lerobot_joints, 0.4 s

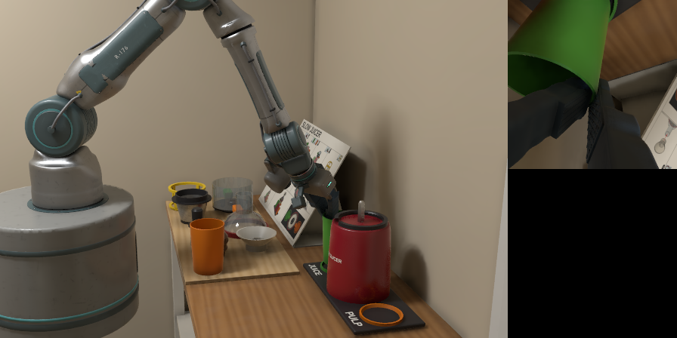R joints 31 40 116 100 26 -141, 588 -217 135, 59 14 -79, -26 97 -3, 2. Torso joints 326. Camera -261 -1336 610, 48 84 -25, 87 -50 0
{"j1.pos": 31.4, "j2.pos": 39.6, "j3.pos": 116.3, "j4.pos": 100.0, "j5.pos": 25.7, "j6.pos": -141.4, "grip.pos": 2, "t1.pos": 325.8}

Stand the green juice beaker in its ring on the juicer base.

{"j1.pos": 31.5, "j2.pos": 41.7, "j3.pos": 116.0, "j4.pos": 103.6, "j5.pos": 26.1, "j6.pos": -145.6, "grip.pos": 0, "t1.pos": 325.8}
